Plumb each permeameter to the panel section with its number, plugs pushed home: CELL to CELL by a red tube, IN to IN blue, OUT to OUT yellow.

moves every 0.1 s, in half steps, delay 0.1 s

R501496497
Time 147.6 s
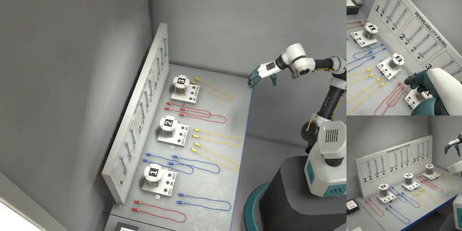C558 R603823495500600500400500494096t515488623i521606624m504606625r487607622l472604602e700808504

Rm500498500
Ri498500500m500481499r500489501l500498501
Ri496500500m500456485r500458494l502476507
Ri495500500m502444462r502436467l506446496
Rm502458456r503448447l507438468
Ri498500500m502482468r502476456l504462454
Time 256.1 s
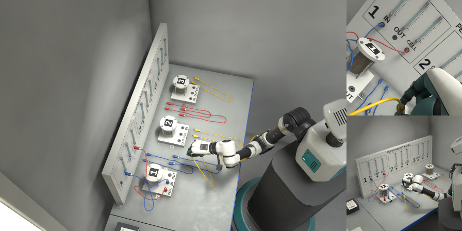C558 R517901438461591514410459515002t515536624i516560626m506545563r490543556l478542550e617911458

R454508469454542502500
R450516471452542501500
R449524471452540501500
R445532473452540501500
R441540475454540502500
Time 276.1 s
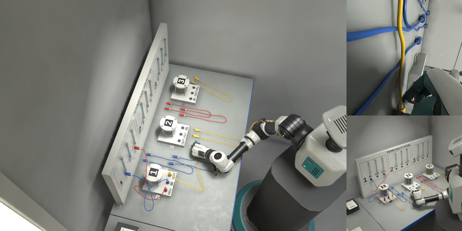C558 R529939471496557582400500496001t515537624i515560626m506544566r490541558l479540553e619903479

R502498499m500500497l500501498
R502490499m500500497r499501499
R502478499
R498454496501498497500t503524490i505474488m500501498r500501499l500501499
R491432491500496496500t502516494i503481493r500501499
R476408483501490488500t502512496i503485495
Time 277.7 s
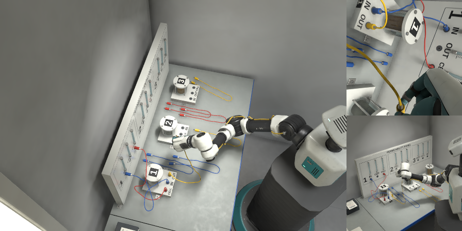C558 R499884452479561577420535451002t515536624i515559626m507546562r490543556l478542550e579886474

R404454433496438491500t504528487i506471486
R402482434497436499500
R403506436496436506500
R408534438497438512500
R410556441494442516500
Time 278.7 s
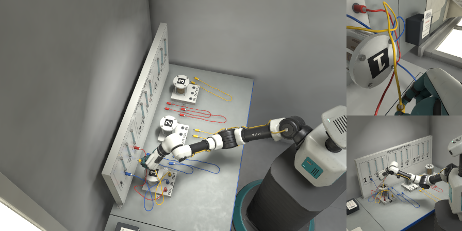C558 R455893425425557533481530406001t515536624i516559626m507546562r490543555l478542550e567881452

R472506507
Rt503525490i505474489
Rt502516494i503482493
R503496501t502513496i503485495
hold
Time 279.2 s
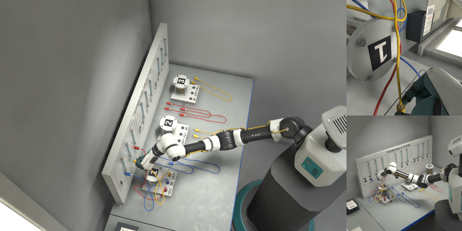C558 R449895426423556531483529406002t515536624i516560626m507546562r490543555l478542550e564878448

hold
hold
hold
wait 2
R498492501500506504500
R492490502502510508500t502516495
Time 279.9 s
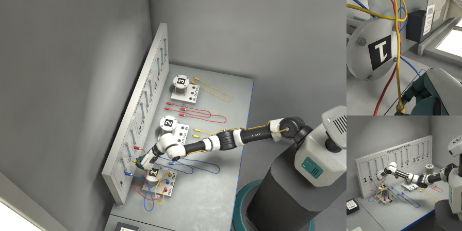C558 R449895426423556532483529406002t515535625i517559626m506546562r490543555l478542550e564878448

R491490500
R491492500
hold
R496496502
hold
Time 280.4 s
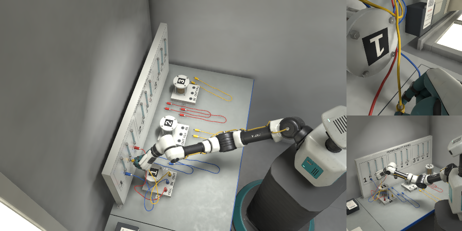C558 R447894427423553535478529407002t515536625i517560626m506546562r490543555l478542550e563878446

R498496501
R498496501t503518493i502481492
R497494504t504521492i503478491
R497494504t504524490i504475489
R495496504t503527488i503473487
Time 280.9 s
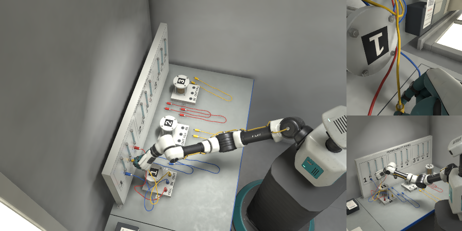C558 R446894427423553535478529407001t517536624i520559626m506546562r490543555l478542550e563877445

Rt503529487i501470485
R495494504t504531486i506469485
R494492505t503530486
R492492506
R490494507
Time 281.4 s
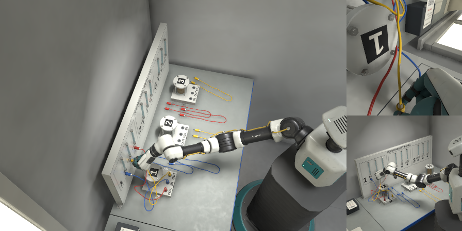C558 R445894427423554535478529407001t517536624i516559626m506545562r490543555l478542550e562876444

R491494509
R489494510
hold
hold
Rt499529486i506469484
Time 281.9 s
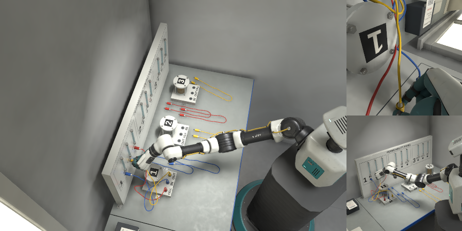C558 R445894427423554535478529407001t519537624i516559626m506545562r490543555l478542550e561875443

hold
hold
R491492513500492500500
R490490516501484497500
R486490518501484497500
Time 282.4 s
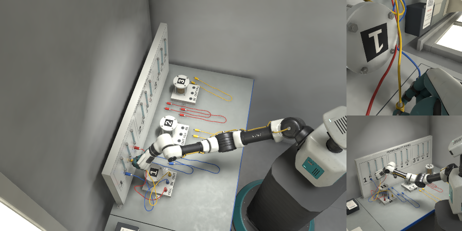C558 R445894427423555532482529406001t519537624i516560626m506545562r490543555l478542550e561875444

R485492514t501529486
R489494510
hold
hold
R493494508t500515495i502483494
R497494508t500501500i500499500
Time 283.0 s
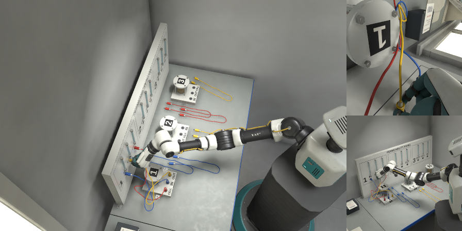C558 R444894428422556528487529405000t519538624i516560626m506545562r490543555l478542550e559872445

R504492505t500498500i500502500
R516490501t500495500i500503500
R537482493t499489500i500506499m500500502r500499502l500499501
R554476487t497490501i499505499m500498507r500498506l501497503
R552474484i499504498m500498508r500499504l500498504
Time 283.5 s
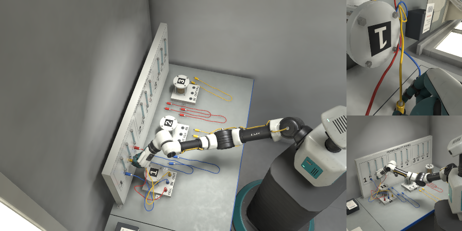C558 R446893428422555528487529405008t519533624i516567626m506545562r490543556l478542551e561875448

R539482488i499500499m500498508r500497504l501498506
R521488492t499499500i500498500m500500505r500499505
Rt499500500m500500502l501500504
Rm500500502l500500502
Rm500500502r500500502l500500502
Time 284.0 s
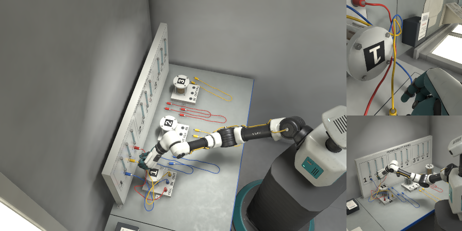C558 R453890425421555528487530405015t516526625i515569625m507543572r490540564l479539558e565879453

hold
Rr500500501
hold
R505494502
hold
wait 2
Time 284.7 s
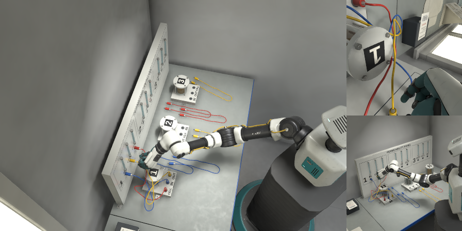C558 R454890426421555528487529405014t515526625i515568625m507543574r490540566l479539560e565879453

R508486498t500502500
R512476497t500507498i500494499m500500499r500501499l500500499
R520460495t500502500i499500500m500501500r500501500l501500500
R526450494t500499500i500499500
R524452495r500500501
